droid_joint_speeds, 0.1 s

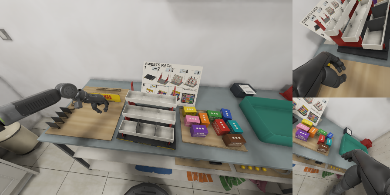R joints 104 138 -70 139 94 -80 19, 166 -478 291, 0 0 -100, 95 -30 0, 96, tips 15 -12 123, 21 106 124, 4 106 125, -13 107 122, -28 104 102. L joints 72 68 -81 95 100 -49 -27, 478 311 112, -3 -2 -100, -68 73 1, 10, tips 16 -36 123, 24 -61 125, 6 -62 124, -10 -40 65, -21 -39 59. Torso joints 315. Base. Camera 85 7 611, 73 7 -68, 9 -100 0

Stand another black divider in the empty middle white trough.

[-0.01, -0.01, -0.01, 0.00, -0.01, 0.00, 0.01, 0.00, 0.000, 0.000, 0.000, 0.000, 0.000, 0.000, 0.000, 0.000, 0.000, 0.000, 0.000, 0.000, 0.000, 0.000, 0.000, -0.11, 0.23, 0.11, -0.34, 0.09, 0.08, 0.01, 0.84, 0.000, 0.000, 0.000, 0.000, 0.000, 0.000, 0.000, 0.000, 0.000, 0.000, 0.000, 0.000, 0.000, 0.000, 0.000, 0.000, 0.000, 0.000, 0.00]
